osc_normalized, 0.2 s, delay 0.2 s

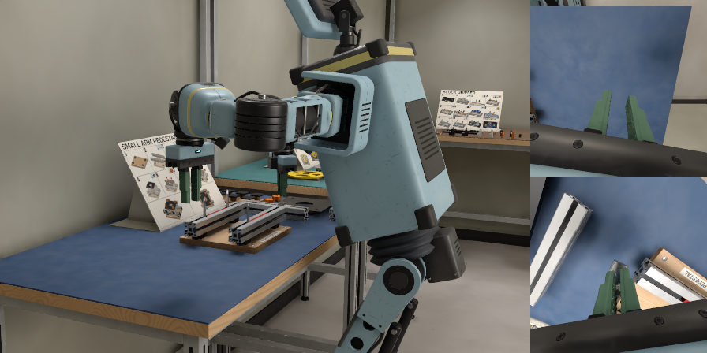R 337 -197 111, 1 -1 -100, -72 69 -1, 7. L 302 415 212, 0 0 -100, 23 97 0, 22. Base. Camera -474 1698 525, 41 -89 -17, -91 -42 1

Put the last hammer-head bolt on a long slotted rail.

[-0.004, 0.000, -0.003, 0.000, 0.000, 0.000, 1.00, 0.000, 0.000, 0.000, 0.000, 0.000, 0.000, 0.61, 0.000, 0.000, 0.000]
